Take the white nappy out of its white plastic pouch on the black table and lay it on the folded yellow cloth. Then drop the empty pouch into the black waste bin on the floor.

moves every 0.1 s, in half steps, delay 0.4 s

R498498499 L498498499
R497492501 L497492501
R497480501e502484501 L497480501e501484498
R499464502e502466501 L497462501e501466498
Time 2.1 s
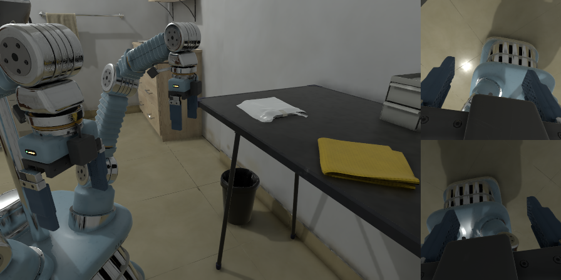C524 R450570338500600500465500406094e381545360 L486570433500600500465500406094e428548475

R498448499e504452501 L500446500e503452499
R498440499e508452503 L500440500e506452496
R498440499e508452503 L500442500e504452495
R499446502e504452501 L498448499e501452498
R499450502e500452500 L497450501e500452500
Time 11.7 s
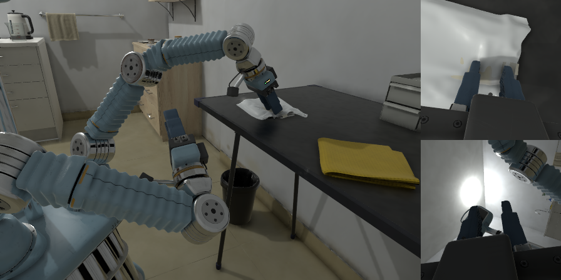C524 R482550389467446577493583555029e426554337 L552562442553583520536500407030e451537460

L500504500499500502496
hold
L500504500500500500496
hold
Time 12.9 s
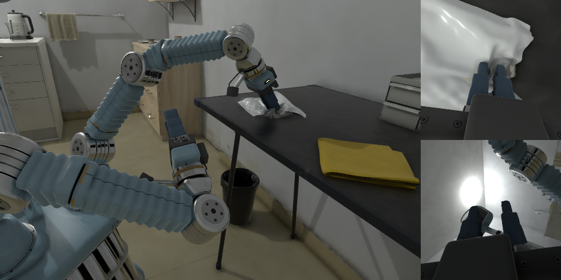C524 R482550389467446577493583555029e426554337 L552562442552583520536500407011e451537460

hold
hold
L500504500502500501497
hold
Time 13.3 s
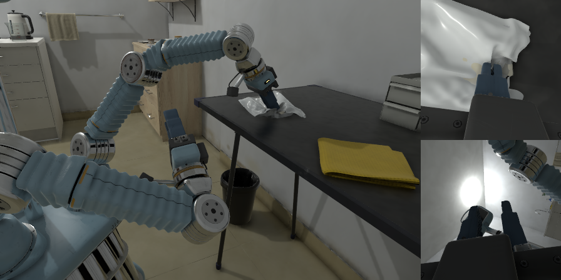C524 R482550389467446577493583555029e426554337 L552562442553583520536500407002e450537460

hold
L492468497502500488500
L485430494507500475500
L471398491507502464500
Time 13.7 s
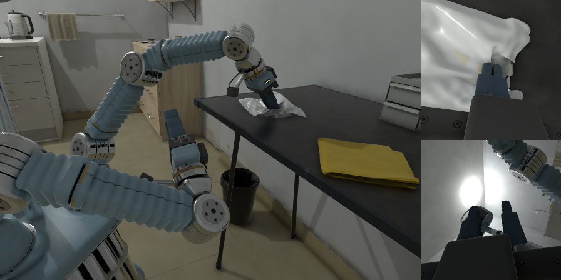C524 R482550389467446577493583555029e426554337 L552562442553583520536500407001e450537460

L460392487505502463500
L447398482498504465500
L436408476492506469500
L423426472484510475500
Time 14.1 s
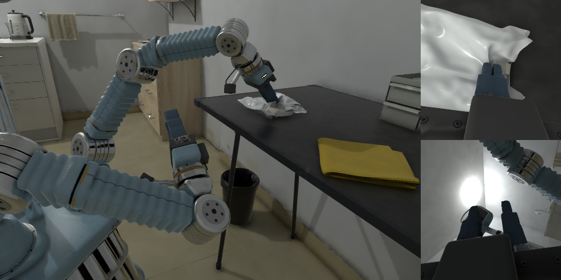C524 R482550389467446577493583555029e426554337 L551555441560576522535499406001e447535461

L413440466476512478500
L400460459468514484500
L393476456461518490500
L382488454455522496500
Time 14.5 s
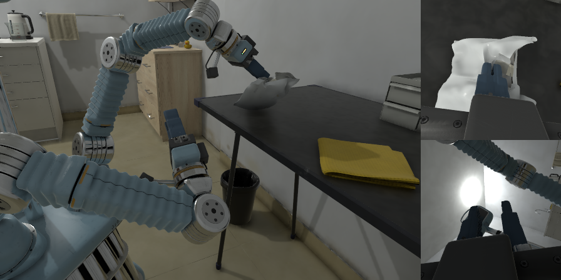C524 R482550389467446577493583555029e426554337 L541536438576562519531490406001e434527467

L378494455453524500500
L374498455451524505500
L371500457449524511500
L372498461450526515500
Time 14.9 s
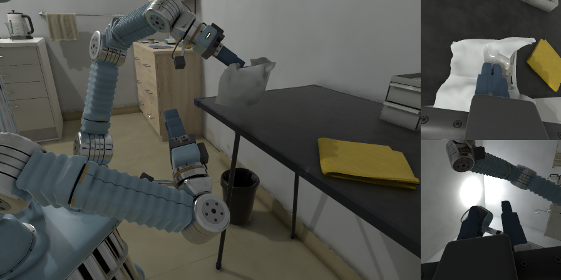C524 R482550389467446577493583555029e426554337 L521530430584555498520466408001e420524481

L372498466451526518500
L371498469451528522500
L378498472455526524500
L417496482470520519500
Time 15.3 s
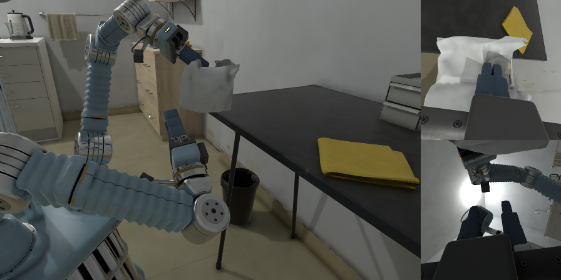C524 R482550389467446577493583555029e426554337 L498530422579552467508438422001e407528498

L463496491
hold
L499498497
hold
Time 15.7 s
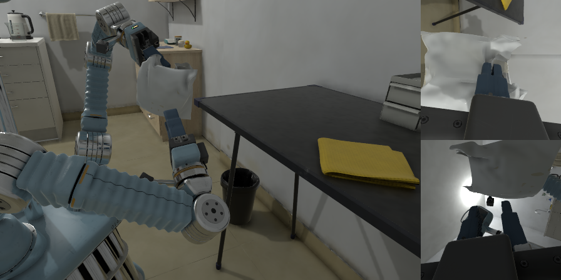C524 R482550389467446577493583555029e426555337 L474530416565547440506418443001e398535512

hold
hold
hold
hold
R484474531e488490493
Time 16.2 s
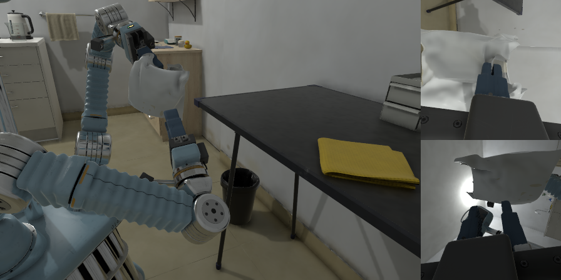C524 R482550389467446577493583555029e426555337 L472530416562547437507417445001e398536514

R471452562e477480487
R461438582e471476485
R463442578e475476497
R465446572
R467450567
R474458554
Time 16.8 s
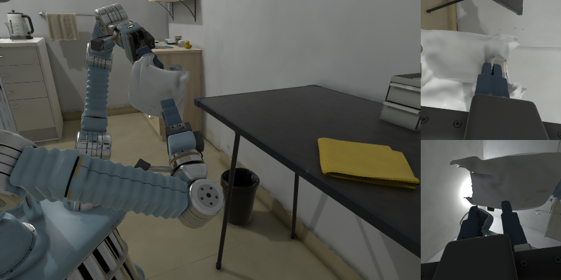C524 R478543398467446577493583556029e422551336 L472530416562547437507417445001e398536514

R480466542
R487480523
L498498499
hold
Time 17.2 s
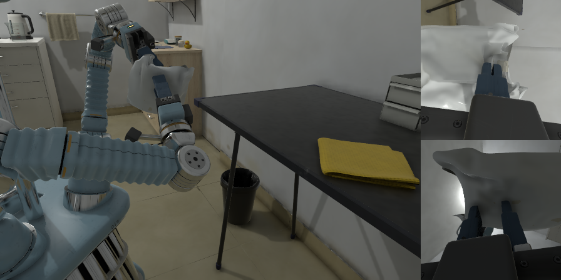C524 R472535410467446577493583555029e419548337 L472530416562547437507417445001e398536514

hold
hold
hold
R496494505500500500496
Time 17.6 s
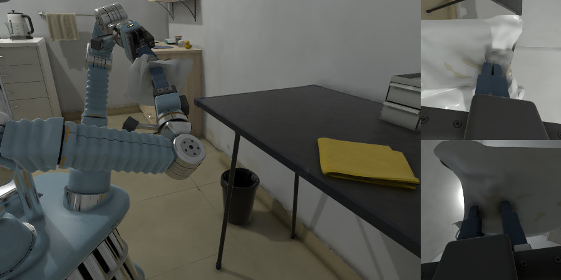C524 R471532414467446577493583555029e418545339 L472529416562547437507417445001e398536514

hold
R494494504500500500496
hold
R494494504501500498496
hold
R496496505499500497496
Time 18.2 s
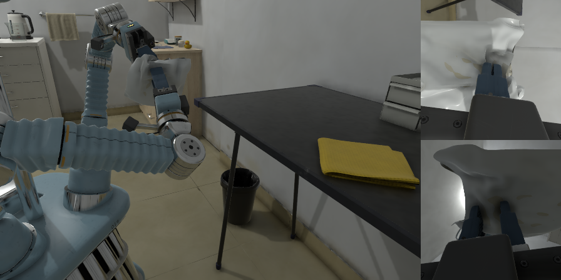C524 R471532414468445577493583556024e418545339 L472529416562547437507417445001e398536514

R494494504498500499500
R494494504498500499496
hold
R496494505500498500496
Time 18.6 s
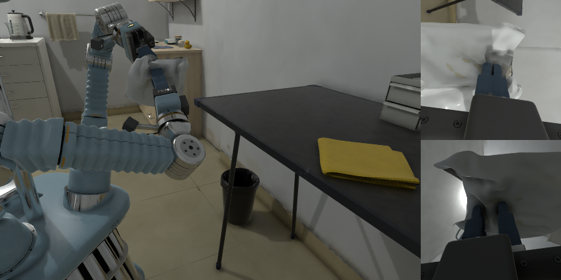C524 R471532414468445577493583556018e418545339 L472529416562547437507417445001e398536514

hold
R494494504500500500497
R494494504
R494494504501500498497
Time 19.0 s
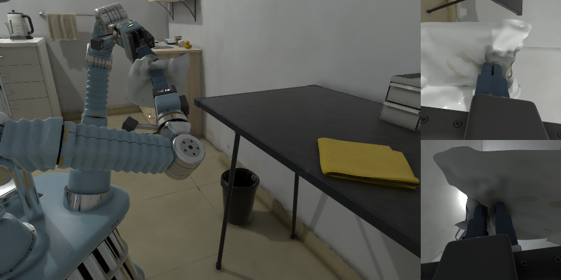C524 R471532414468446578493583555013e417545339 L472529416562547437507417445001e398536514

hold
R494494504501500498497
hold
hold
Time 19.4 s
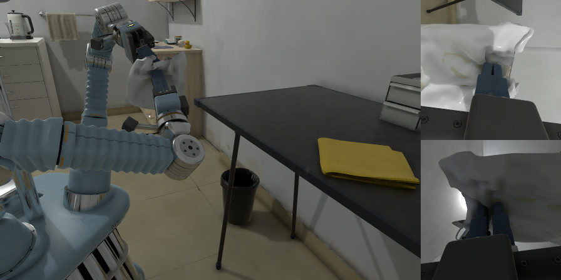C524 R471532414468445577493583555007e417545339 L472529416562547437507417445001e398536514

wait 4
R498496499 L496494505
R500500494 L491488514
R502504490 L488482521
R504508484 L487478525
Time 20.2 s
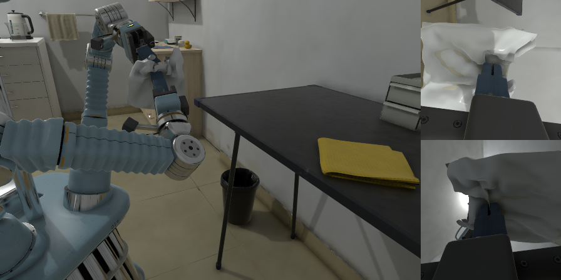C524 R471532414468445577493583556002e418545339 L472529416562547437507417445001e398536514

R504508484 L486476527
R504508482 L486478527
R504508484 L486478527
R506508485 L487478525
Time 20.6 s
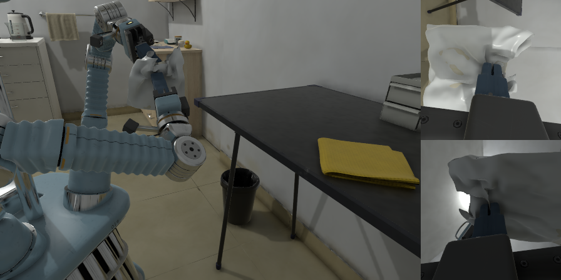C524 R471533413467445577494583556002e418546339 L471527419562547437507417445001e397537515

R503506491 L489484517
hold
hold
R496496499
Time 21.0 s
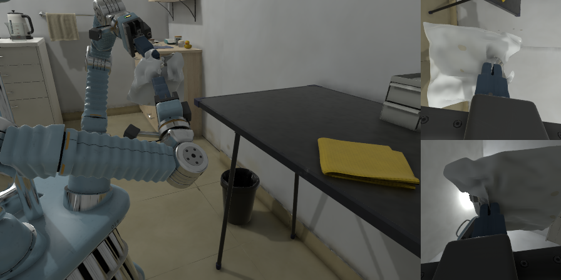C524 R473535410467445577494583556002e418547338 L469523424562547437507417445001e396539518

hold
R496496499500500500528
hold
hold
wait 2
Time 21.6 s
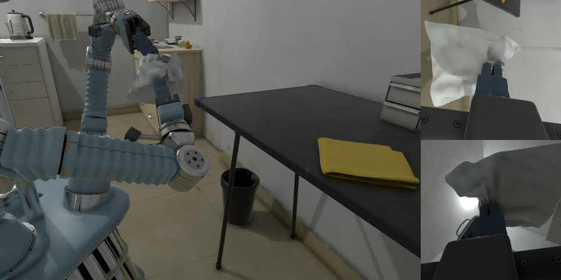C524 R473535409468445577494583556002e419547337 L468522426562547437507417445001e395539518

hold
R500500496 L506496496500498500500
R502502490 L521496489497496501500e514492490
R506508483 L542496479495494502500
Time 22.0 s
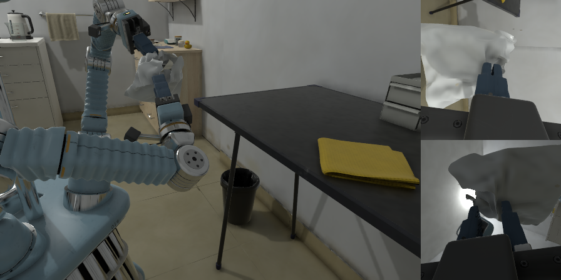C524 R473535409468445577493583556030e419547337 L468522426562547437507417445001e395539518

R509514476 L560496471493490502500
R509518465 L579494465490486503500
R506522455 L597492457488482504500
R502524449e504522467 L612492450487480506500
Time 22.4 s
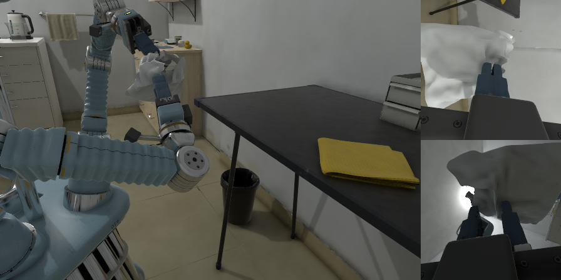C524 R473536408468445577493583556030e419548337 L470522425563547438508417445001e396539518

R497526444e500530453 L621494449486480503500
R492524440e495536445 L623494450486480503500
R487520438e488532446 L623492450484480503500
R482518438e483528449 L623490450484478503500
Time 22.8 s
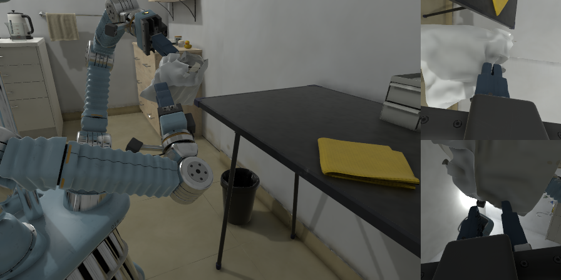C524 R475539402468445577494583556030e420550335 L484522419566545440514414451001e401533509

R479516437e479526447 L624490452484478503500
R481514448e482524457 L624494452484480503500
R487506472e492516476 L620496453485482501500
L614502452487482501500
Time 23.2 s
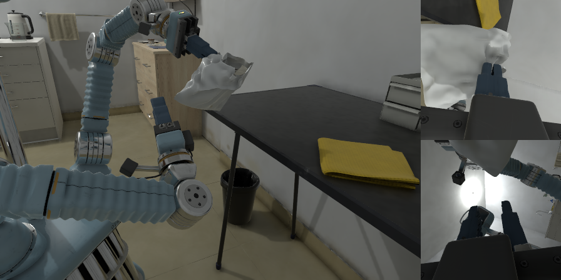C524 R474545391468445577493583556030e419556325 L508521409572543446523411461001e412526492

L602510455489484500500
L588524452492488499500
L575536453492492499500
L560546454
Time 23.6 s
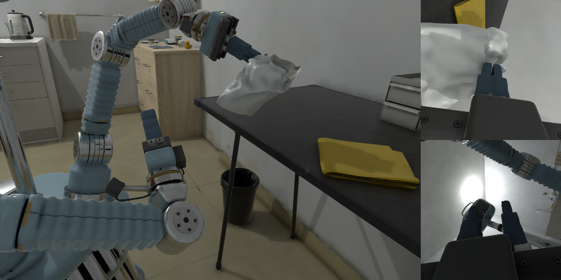C524 R471548381468445577493583556030e415559317 L532521400578540451530409473001e426525473

L548554456
L539560459
L533560463
L530558466
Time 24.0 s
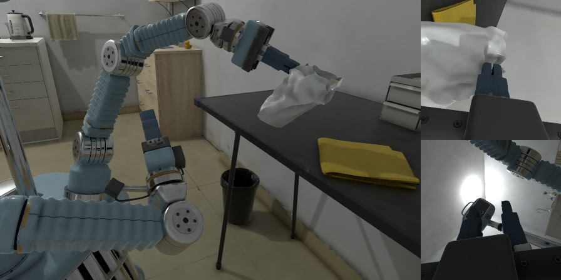C524 R471548381468445577493583556030e415559317 L550525390581538456533408481001e439529458

L526554471
L522554474
L522552476
L518542481
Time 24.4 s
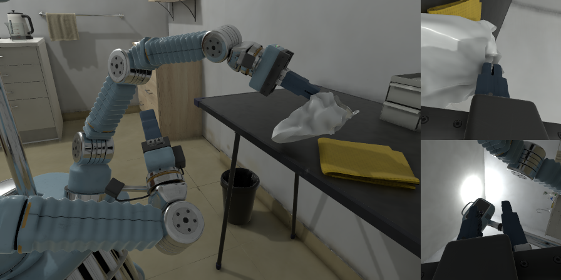C524 R471548381468445577493583556030e415559317 L558537382581538456533407482001e445534450

hold
hold
L497496501
hold
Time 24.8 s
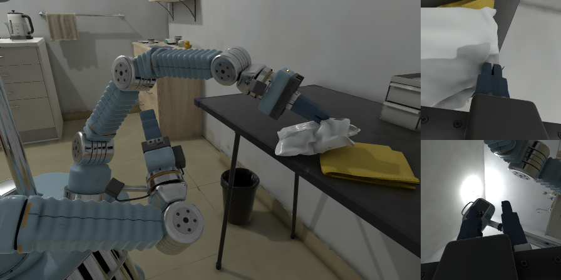C524 R471548381468445577494583556030e415559317 L563548377582538456533407482001e449538446

hold
L497496501500500500540
L497494503500500500540
L495492502500500500540
L492484505503502499540
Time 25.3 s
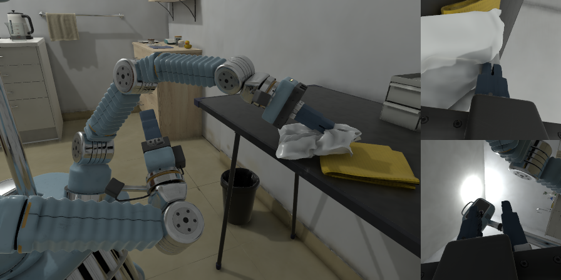C524 R471548381468445577493583556030e415559317 L565551375582538456533407482001e450539444

L485476505508504496540
L478468509517510495540
L471468510525516494540
L465472515535522492500
L461478513545528489500
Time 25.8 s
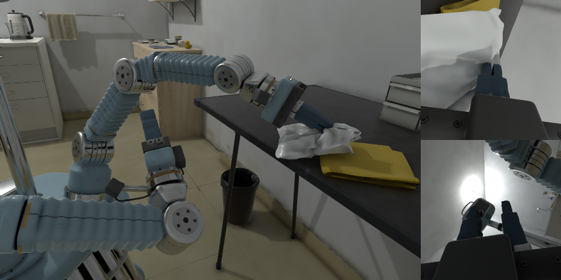C524 R471548381468445577493583556030e415559317 L564550375581538456533407481001e450538445

L457482514552534485500
L454486515559538485500
L453492517561538484500
L455496518561538484500
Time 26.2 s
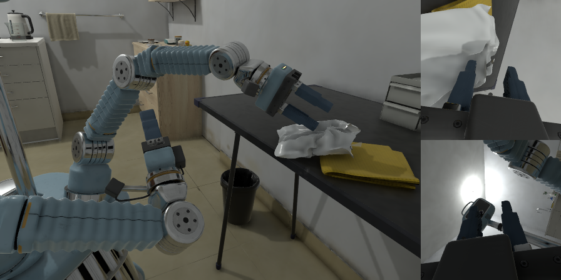C524 R471548381468445577493583556030e415559317 L560545377579542455527410464044e448537448

L455502518561538486500
L456506516561538486500
L456514516561540486500
L457518518561540484500
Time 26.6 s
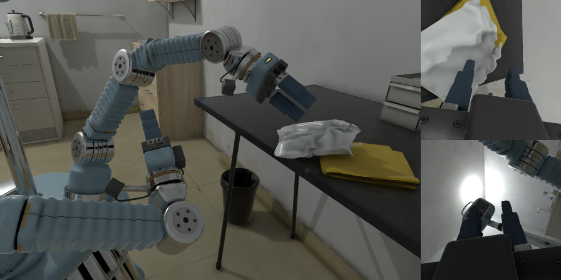C524 R471548381468445577493583556030e415559317 L551543380572551454506429430044e446535453

L459524519561538484500
L461522518557536485500
L474514514538524490500
hold
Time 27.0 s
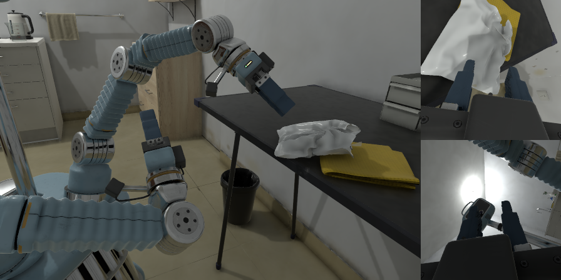C524 R471548381468445577493583556030e415559317 L543544383567562459479463410044e444533455

hold
hold
L522516491495496490497
L544536484491494479500
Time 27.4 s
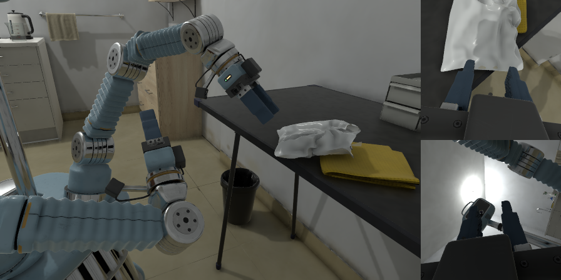C524 R471548381468445577494583556030e415559317 L536549386565569467456499410044e441531457

L551550483489494477500
L539544487490496481500
L522540491494498487500
L510536495496500492500
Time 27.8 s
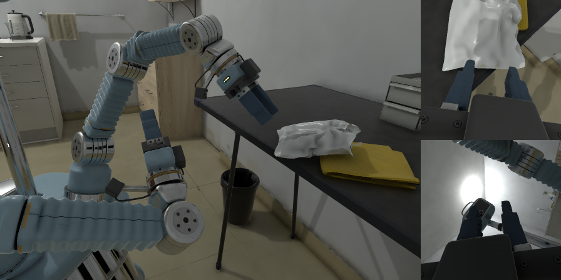C524 R471548381468445577494583556030e415559317 L537549386566568468456500410041e441531457

L503522499
hold
hold
hold
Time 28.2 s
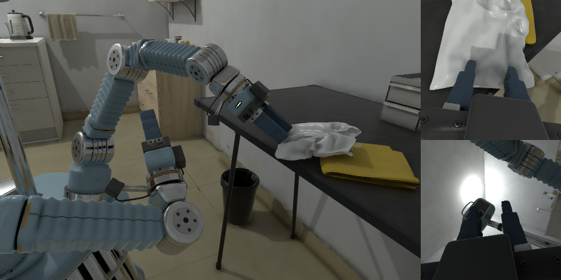C524 R471548381468445577493583556030e415559317 L545559383575557466459500409041e442531456

L499502502499500502496
hold
hold
L497502501500500500496
hold
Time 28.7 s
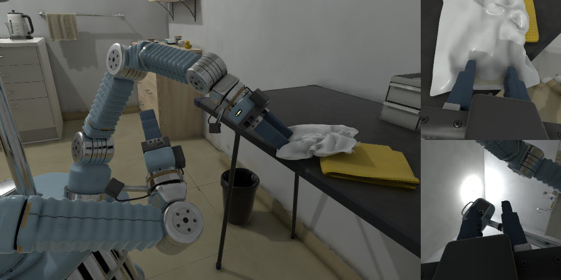C524 R471548381468445577494583556030e415559317 L546561383576555466459500409041e442531457

L497502501501500503496
hold
L500502500499498502496
hold
